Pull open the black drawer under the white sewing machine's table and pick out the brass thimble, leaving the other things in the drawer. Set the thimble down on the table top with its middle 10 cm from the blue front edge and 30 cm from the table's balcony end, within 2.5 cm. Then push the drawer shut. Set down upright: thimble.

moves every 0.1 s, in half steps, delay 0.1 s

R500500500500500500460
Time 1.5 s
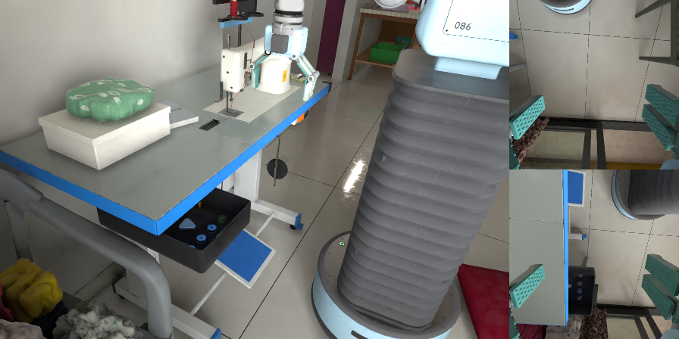C531 R519568448500600500591500459120e515494506 L628568325500600500591500459120e652529377

R494500496498500502460
R482500490494500504460
R460498479486502508460
R437498469480504514462
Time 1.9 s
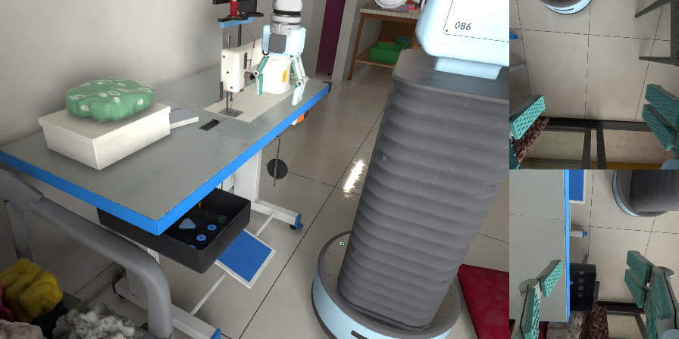C531 R514568445496600493591500458058e515498508 L629568325500600500591500459120e652529377

R417500461476506520500e498586516 Le500500500
R403502458476508522500
R401506460476510522500e502576500 Le500500500
R405510464478512522500
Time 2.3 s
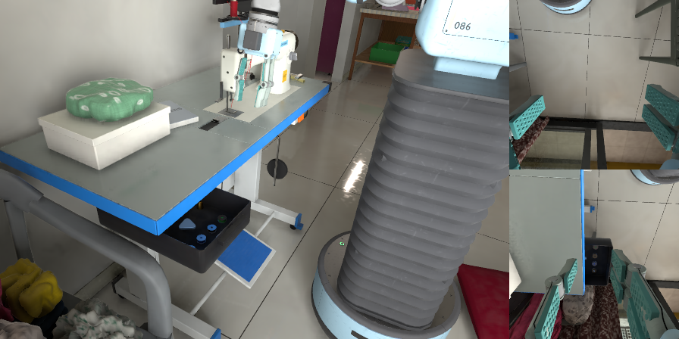C531 R497568438485597479588504454046e515513510 L628568325500600500591500459120e652529377

R421516465482512520500
R445520469488512516500
R477532464496508510500
R505548450504502504500
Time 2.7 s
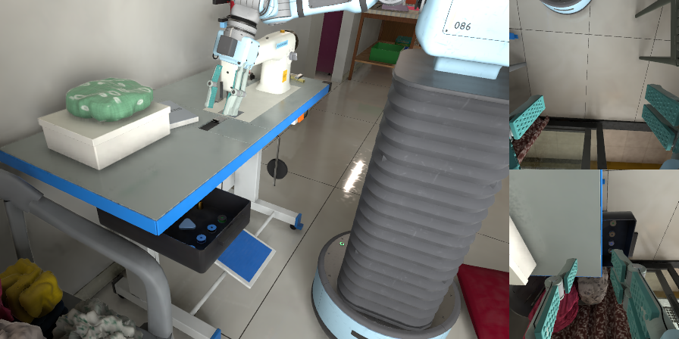C531 R485574431475593473584507447046e517533503 L628568326500600500591500459120e652529378

R527562432510498500500
R537568425514498498500
R543572423514498496500
R543572425514498496500
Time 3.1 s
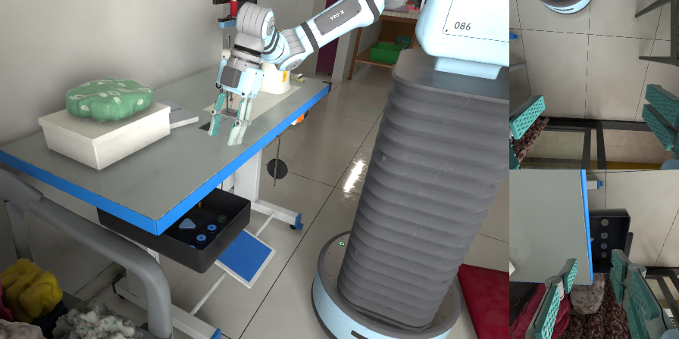C531 R491587418478596480586509449046e528556479 L628568325500600500591500459120e652530378

R543574425514496496500
R541574429514496496500
R533576439512496496500
R521574454510496498500
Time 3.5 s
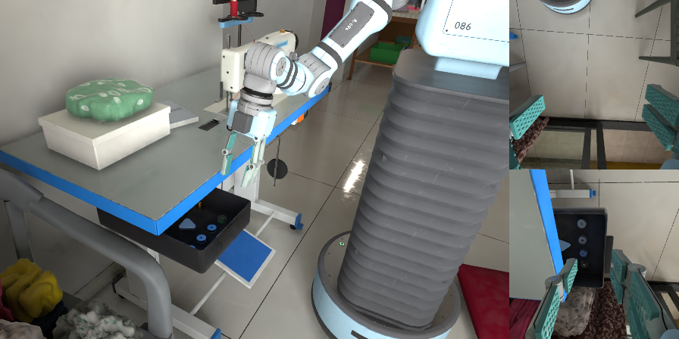C531 R499602403483598490587510452046e540561458 L628568325500600500591500459120e652530378

R507572466506498500500
R496568474502500502500
R490566478498500504500
R486564480496500506500
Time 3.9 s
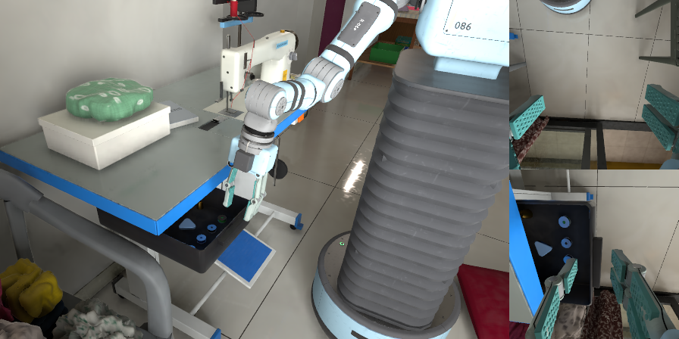C531 R499617398483598493588512453046e544560450 L628568325500600500591500459120e652529378

R486554482496502508500
R488538488
R492522492
R496510496
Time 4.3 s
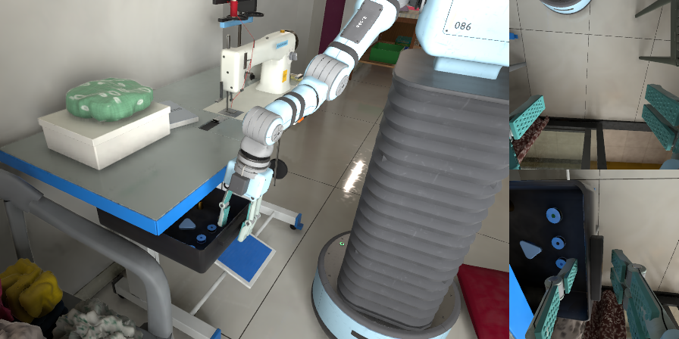C531 R496626395480598492587514452046e544556446 L628568325500600500591500459120e652529378

hold
hold
R500502502500500500463
hold
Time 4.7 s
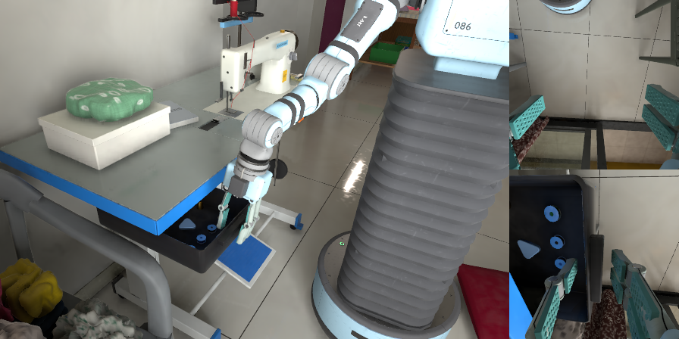C531 R496626395480598492587514452045e544556446 L628568325500600500591500459120e652529377

hold
R502500500
R510500496
R524500488
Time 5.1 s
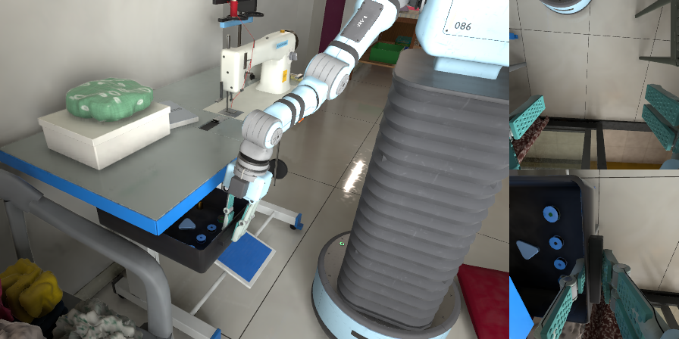C531 R496626395480598491587514453020e544556446 L628568325500600500591500459120e652529377

R546500477
R563500467
R575500461
R575500461
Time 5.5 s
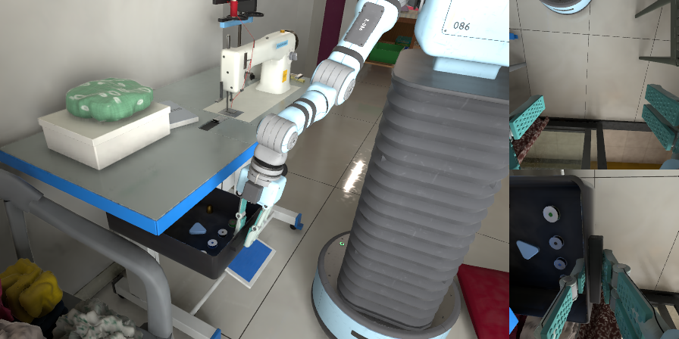C531 R506626389480598491587514452020e551560444 L628568325500600500591500459120e652529377

R577500459
R575500461
R575500461
R571500463
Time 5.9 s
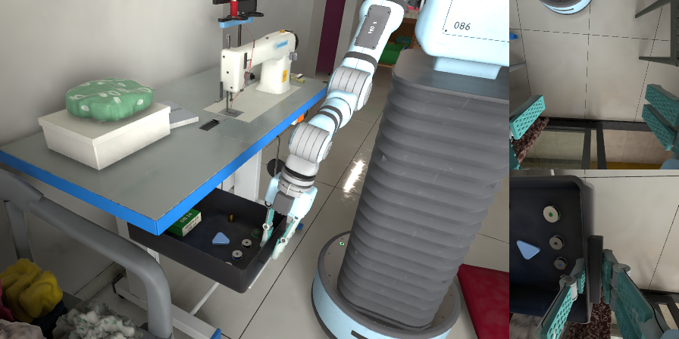C531 R522626381479597491587514452020e559561439 L628568326500600500591500459120e652529378

R556500471
R540500479
R522500488
R512500494
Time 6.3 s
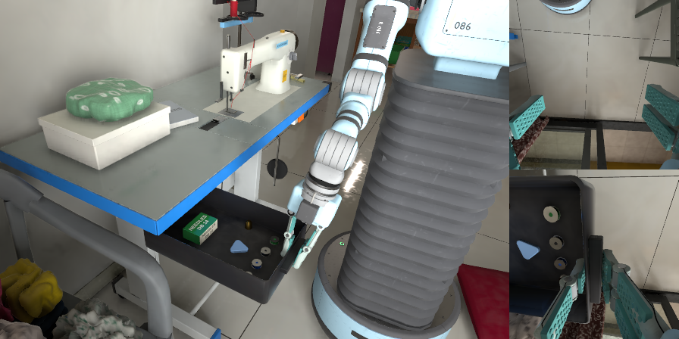C531 R528626377480598491587514452020e564560436 L628568326500600500591500459120e652529378

hold
hold
R504500500500500500518
R500498500
R498486502
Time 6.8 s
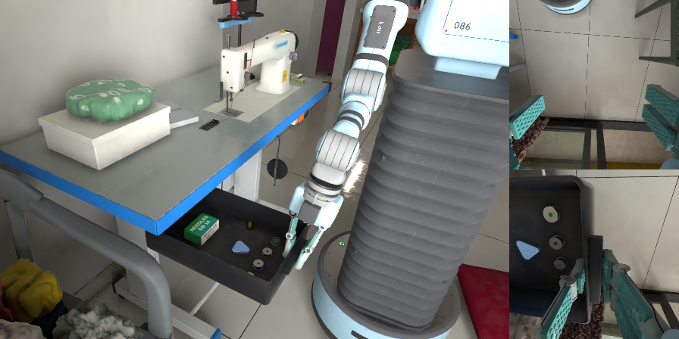C531 R529626377480598491587513452029e564560437 L628568325500600500591500459120e652529377

R498470502502502498500
R498452504502506494500
R494438508502508492500 L500498502
R482450524504508492500
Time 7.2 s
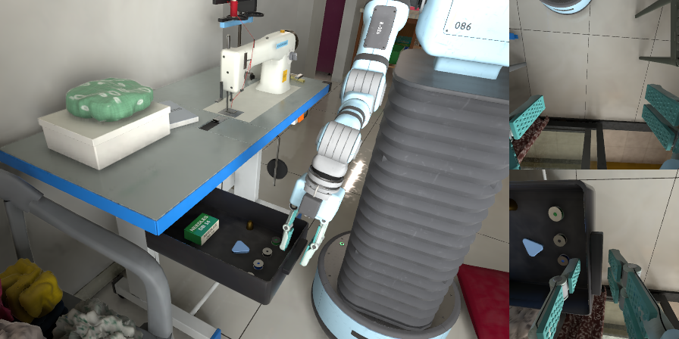C531 R528617378483598493586511450038e563560437 L628568325500600500591500459120e652529378

R469470541504508490500
R451488565506510488500
R439496581506510488500
R430504591506512486500
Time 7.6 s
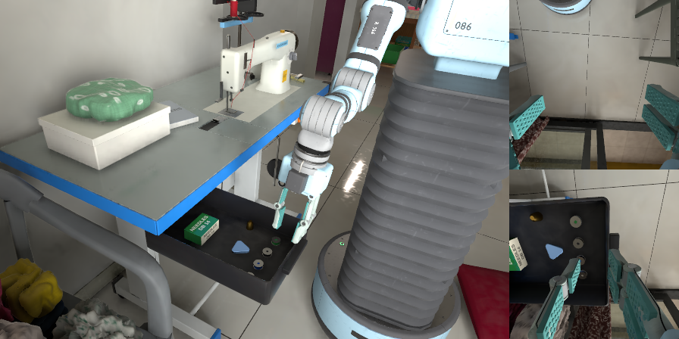C531 R519613390490599497583507445038e554562444 L629568325500600500591500459120e652530377

R433512589506512486500
R445528575506512488500 L500500500
R457544559504510490500
R473546538504508492500
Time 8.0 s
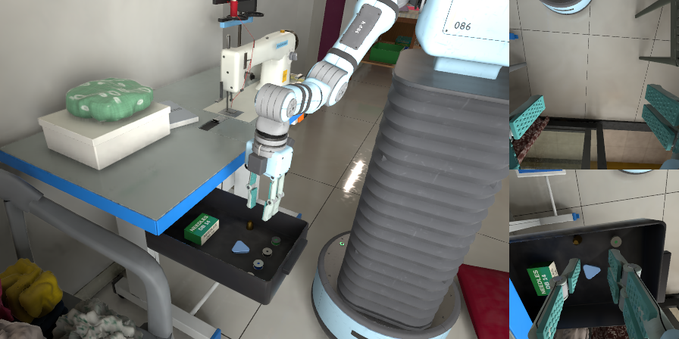C531 R508617404498600500579502439038e543562454 L628568326500600500591500459120e652530377

R488534520
R496518508502502498500
hold
hold
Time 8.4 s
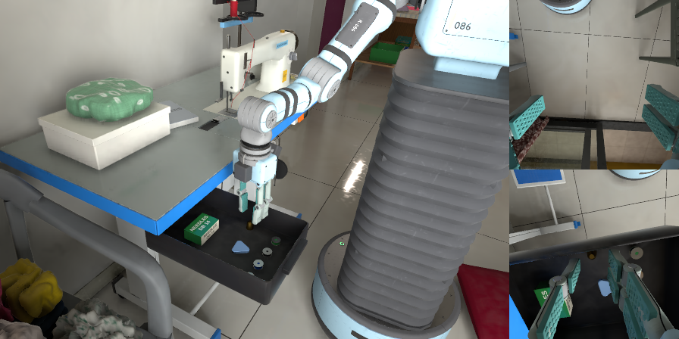C531 R506624408501600502577500437038e542561454 L628568325500600500591500459120e652530377

hold
R498508500
R496518500
R496530500
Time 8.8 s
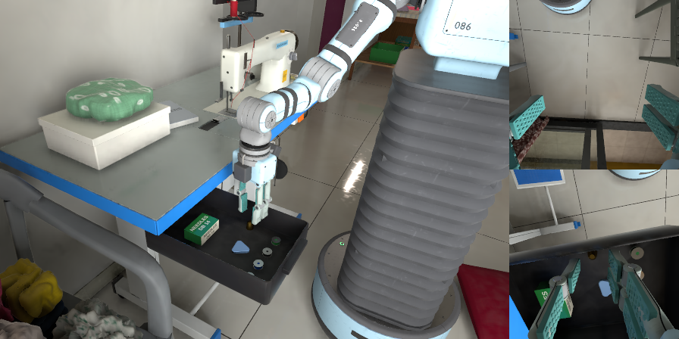C531 R505625408501600502577500437038e542560453 L628568325500600500591500459120e652530378

R498534500
R498532500
R500524500
R500512500
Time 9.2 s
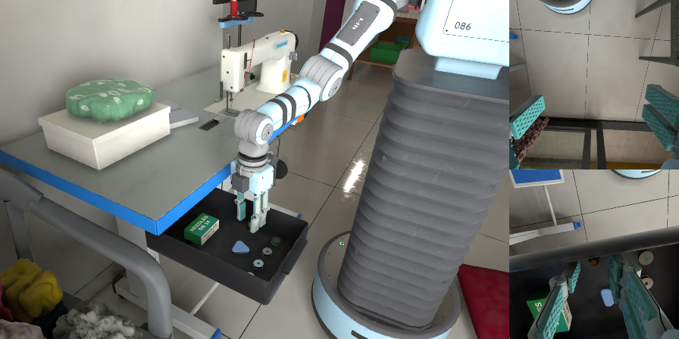C531 R505631408502600502577500437038e542559451 L628568325500600500591500459120e652530378

hold
hold
R500500500500500500462
hold
hold
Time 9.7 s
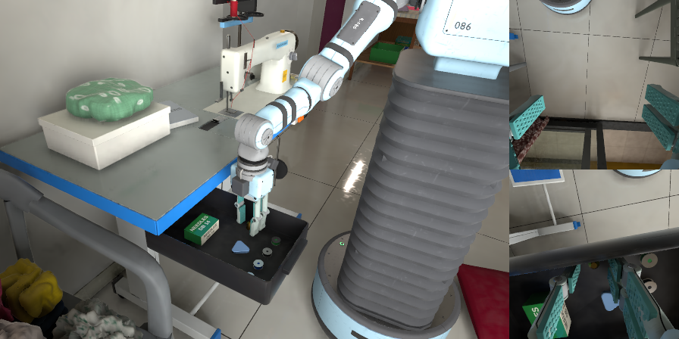C531 R505633408501600502577500437030e542559451 L628568325500600500591500459120e652529377

hold
hold
hold
hold
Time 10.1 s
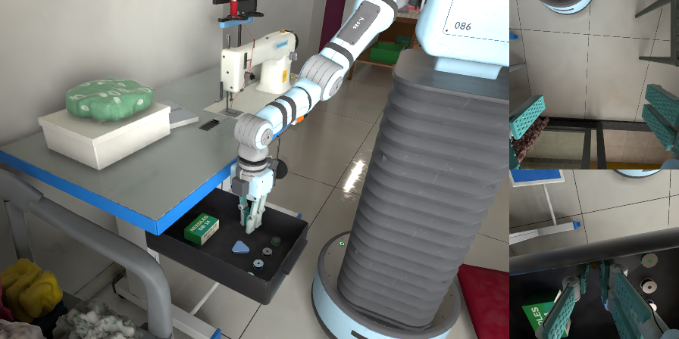C531 R505633408501600502577500437014e542559451 L628568325500600500591500459120e652529377

hold
R500498500
R500490500
R500480500
R500458500
R500436502500500500500
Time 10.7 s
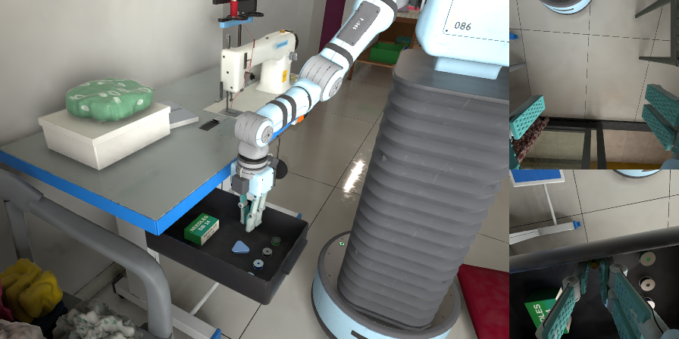C531 R505628408501600501577500437014e542560453 L628568325500600500591500459120e652529377

R500414502
R496400506
R484404516
R474422526
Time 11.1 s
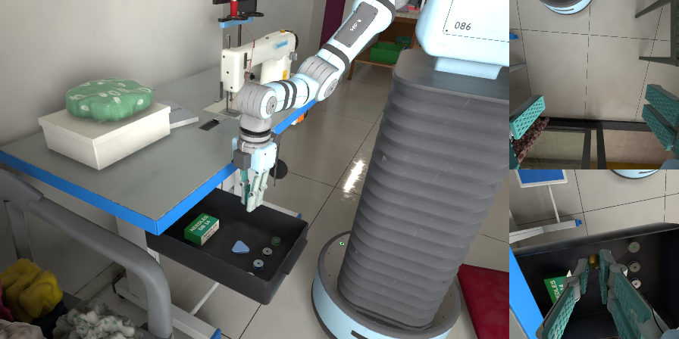C531 R504612409500600501578500437014e539560457 L628568325500600500591500459120e652529377

R472444526
R480468520
R490484510
hold
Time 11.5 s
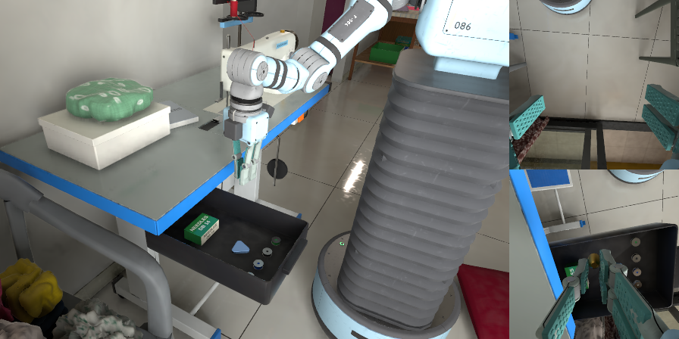C531 R499601413501600501577500437014e534557459 L628568325500600500591500459120e652529377

R500498500
hold
R498500502
R494496510500504500500
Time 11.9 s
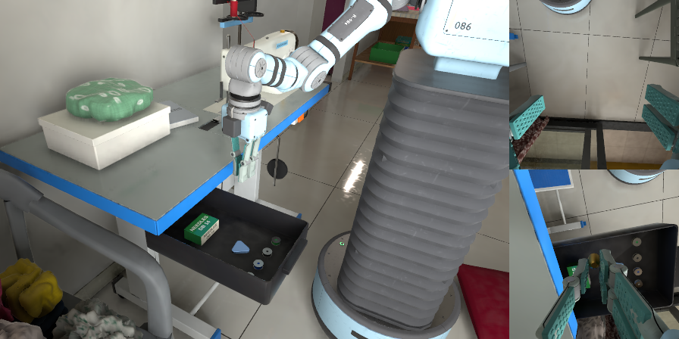C531 R499601413501600502577500437014e534556459 L629568325500600500591500459120e652530377

R488492524500510500500
R473486546500520500500
R461484567500528500500
R451488583500534500500
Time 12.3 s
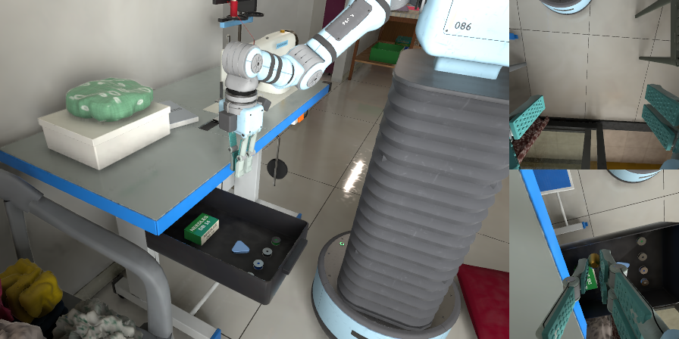C531 R494599422501600501569500427014e530555467 L629568325500600500591500459120e652529377

R447494589500536500500
R444498593500538498500
R446500591502538500500
R447502589502538500500
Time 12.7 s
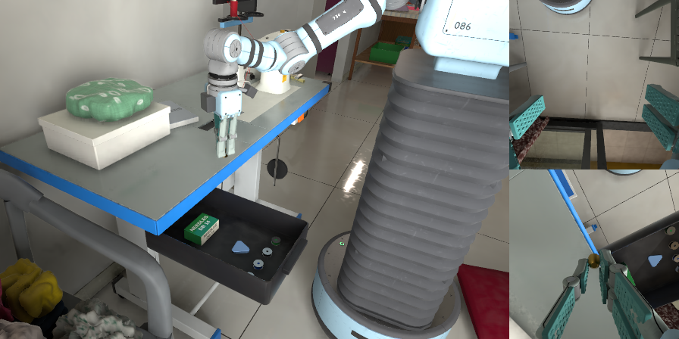C531 R484598438502600500550499413014e523550483 L628568325500600500591500459120e652529377

R449504585502536502500
R459512569500530502500
R473522548500524502500
R488530524500518500500
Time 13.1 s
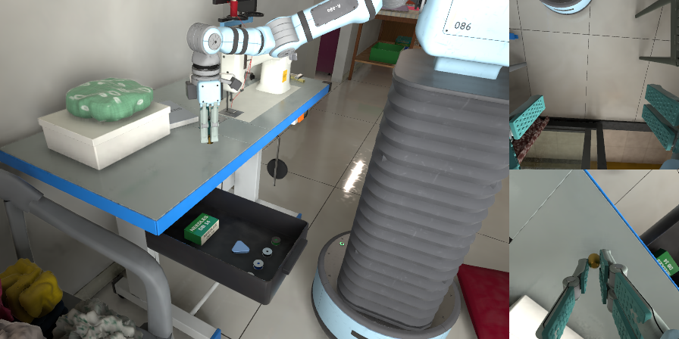C531 R475600454502600500528500404014e520544493 L628568326500600500591500459120e652529377

R496532506502512500500
R500528498502506502500
R502518498
R502510500
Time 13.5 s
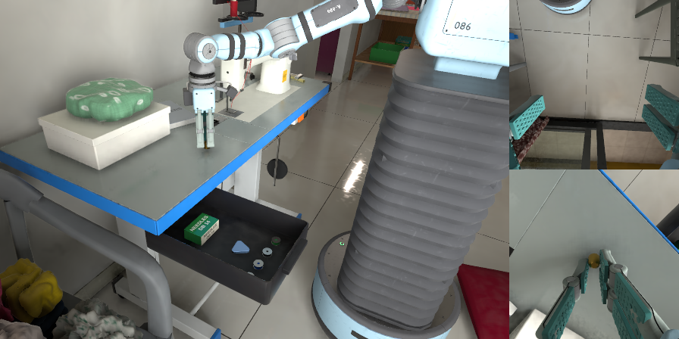C531 R474606456502600501520500402014e521546491 L628568325500600500591500459120e652530377

hold
hold
hold
R500502500500500498528
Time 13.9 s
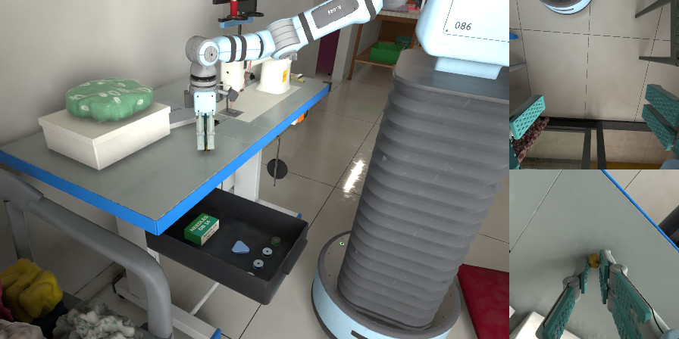C531 R474606456501600500520500402014e521547492 L629568325500600500591500459120e652529378

hold
R500500500500500500500
hold
hold
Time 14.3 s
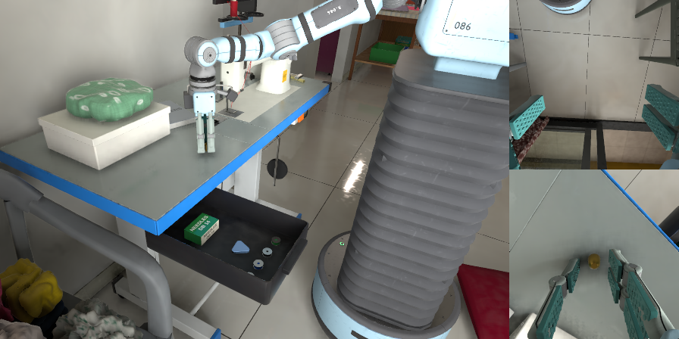C531 R474607456502600500520500402043e521547491 L628568325500600500591500459120e652529378

hold
R500498500
R500488500
R500472500
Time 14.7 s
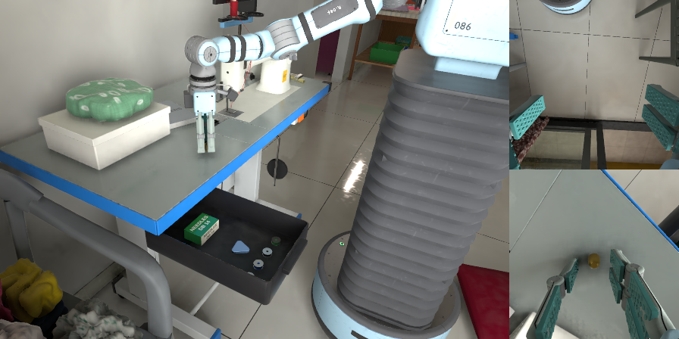C531 R474605456502600500520500402043e521546492 L628568325500600500591500459120e652529377

R504456496
R510448488500502500500
R524460470498506500500
R541480451496512500500
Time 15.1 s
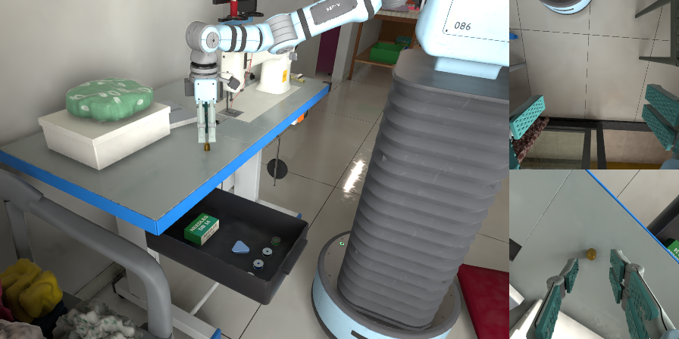C531 R476597453501600500519500402042e520544493 L628568326500600500591500459120e652529377

R557498431496516502500
R567504417496520502500
R574508409494522502500
R578510407492524502500
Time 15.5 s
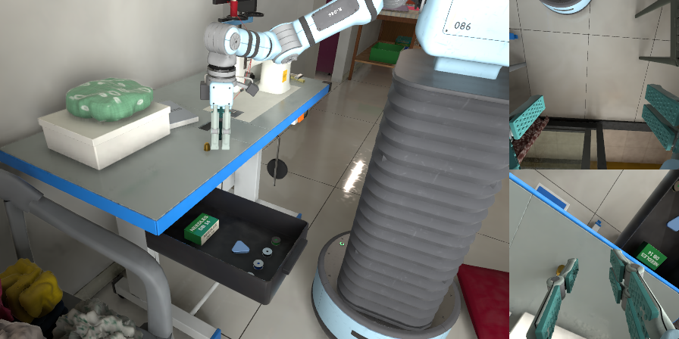C531 R490597435498600497503497400042e524552487 L628568325500600500591500459120e652529378

R576512409494522502500
R576514409494522502500
R574518409494522502500
R571522411492522502500
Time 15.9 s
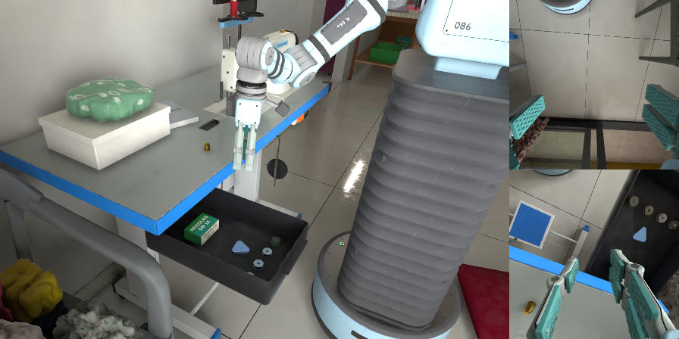C531 R506601416495600494487493401042e534562472 L628568325500600500591500459120e652530378

R573526411492522502500
R571526415494522504500
R571524413494522504500
R571524413494522504500
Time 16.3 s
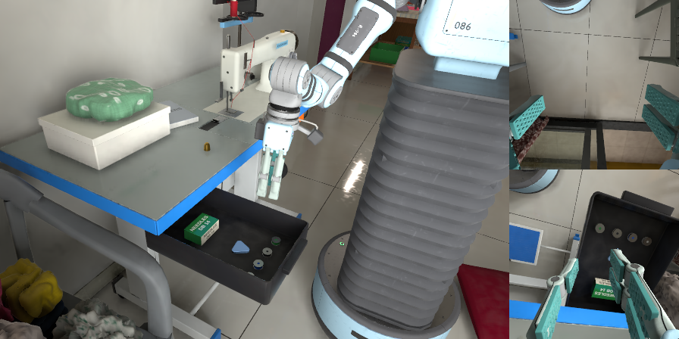C531 R520606398491599491472489405042e550567456 L628568325500600500591500459120e652530378

R571524413492522504500
R571526415492520504500
R571526415492520504500
R565528421494520504500
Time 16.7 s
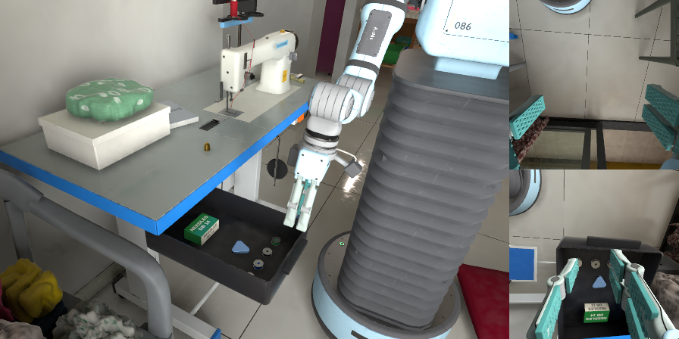C531 R533611383488599490459485410043e565566443 L628568325500600500591500459120e652530378

R549540441494514504500
R531552463496508502500
R510560484
R496560500
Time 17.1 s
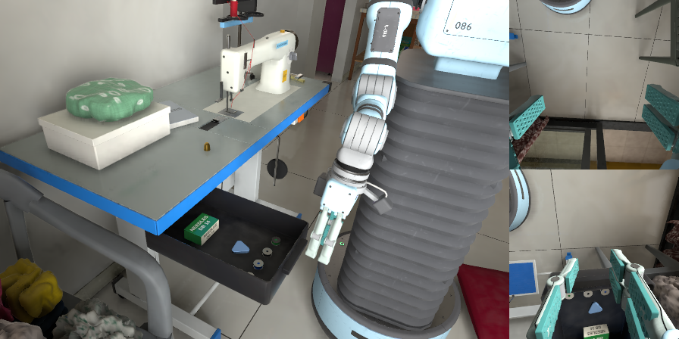C531 R541621374485598490453484413042e570562436 L629568325500600500591500459120e652530378

R482542510
R472522516
R466508519
R460502521498500500500
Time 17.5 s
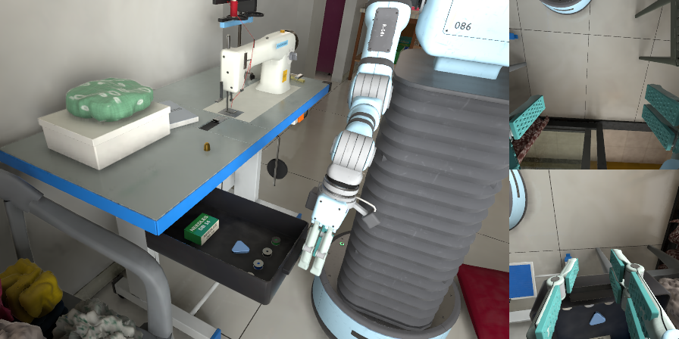C531 R536626376486598488453483413042e567563438 L629568325500600500591500459120e652530377

R445500531
R427500539
R417500545
R415500547
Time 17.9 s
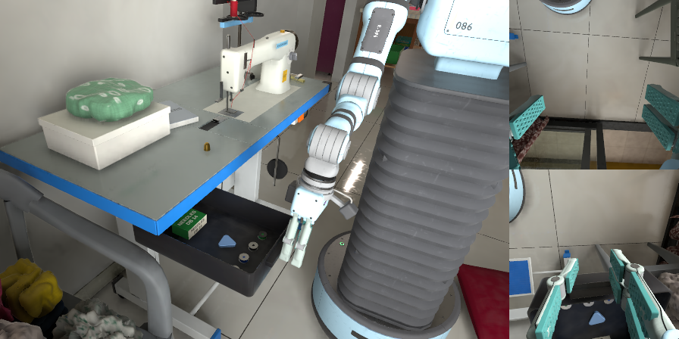C531 R525626382487598488454483413042e560564443 L629568325500600500591500459120e652529377

R415500547
R417500545
R415500547
R419500545
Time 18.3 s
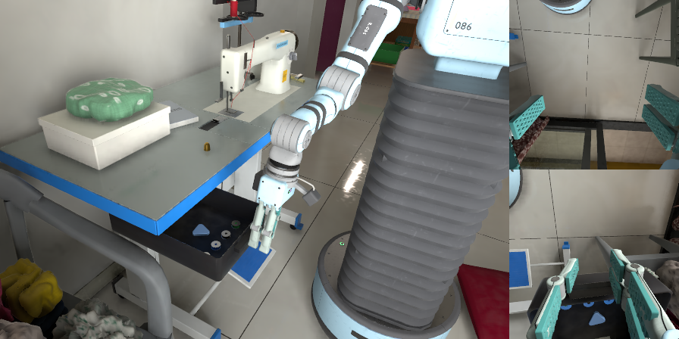C531 R509626391487598488454483413042e550562448 L629568325500600500591500459120e652529378

R431500539
R445500531
R460500523
R468498519
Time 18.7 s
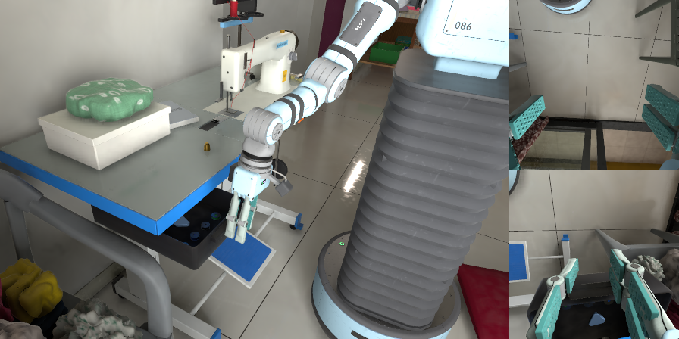C531 R499626396487598488454483413043e543559450 L629568325500600500591500459120e652530377

R474498516
R476498514
R482498512
hold
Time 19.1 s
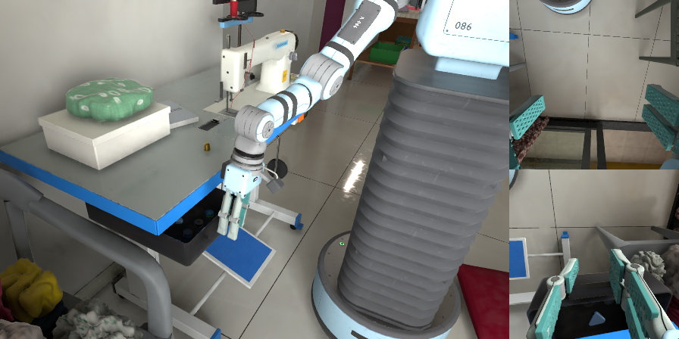C531 R497626398487598488454483413042e542558450 L629568325500600500591500459120e652530378

hold
hold
R496498502500502504540
R510494496500502504540
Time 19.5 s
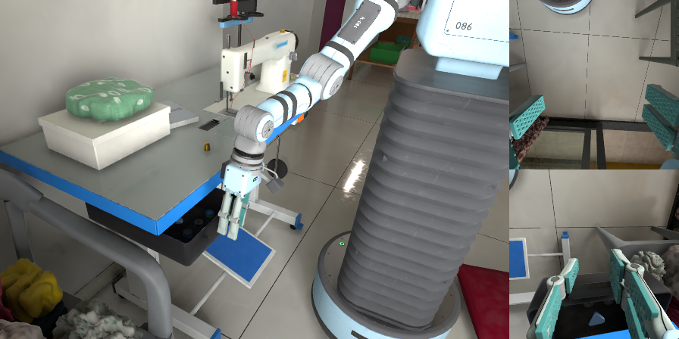C531 R497626398487598488454483413042e542558450 L629568325500600500591500459120e652529378

R532484483500504502540
R554474473502502500540
R556458469502500500540
R552446473500500500531
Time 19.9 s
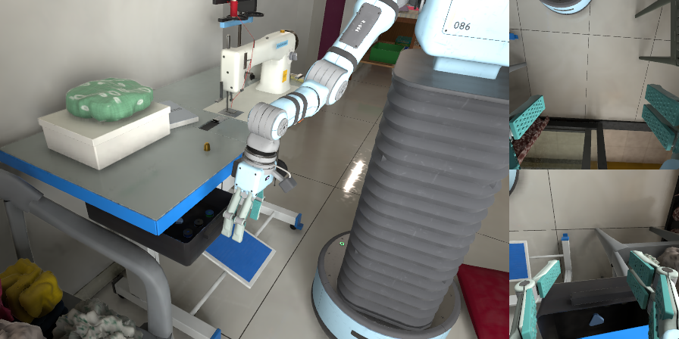C531 R505621393485598488453483413108e547562450 L628568325500600500591500459120e652530377

R534454481
R520470490
R508486496
R502496500
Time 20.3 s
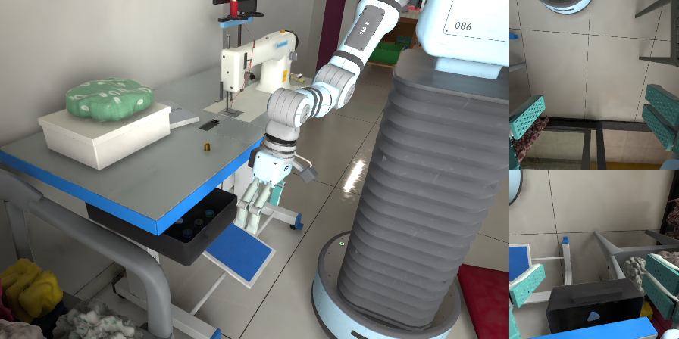C531 R510614390485598488453482414120e550563449 L629568325500600500591500459120e652530377

hold
hold
hold
hold
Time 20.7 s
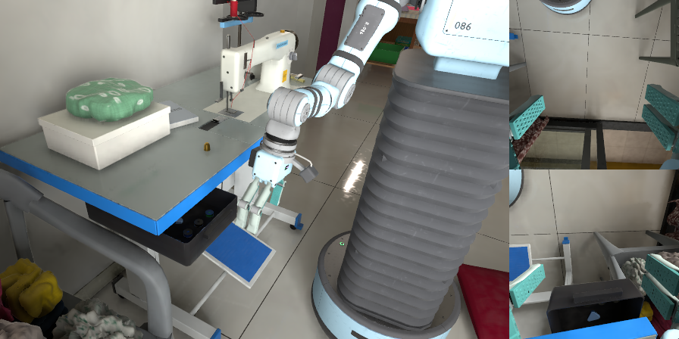C531 R510614390485598488453482414120e550563449 L629568325500600500591500459120e652530377

hold
hold
hold
hold
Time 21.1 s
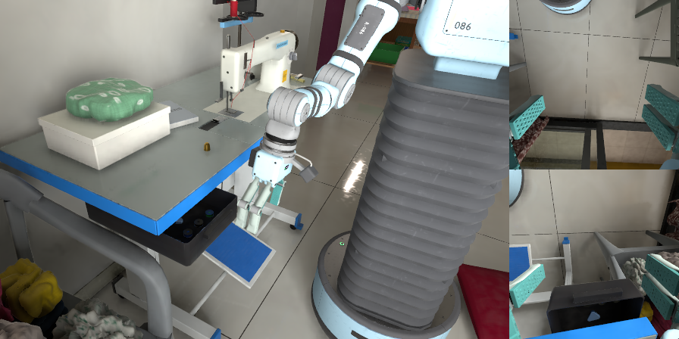C531 R510614390486598488453482414120e550563449 L629568325500600500591500459120e652530377

hold
hold
hold
hold
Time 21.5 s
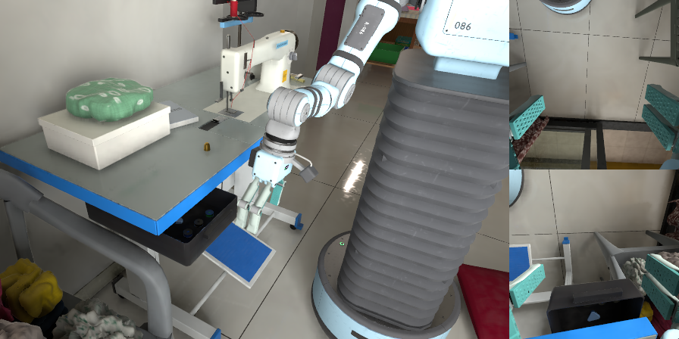C531 R510614390485598488453482414120e550563449 L629568325500600500591500459120e652530377

done
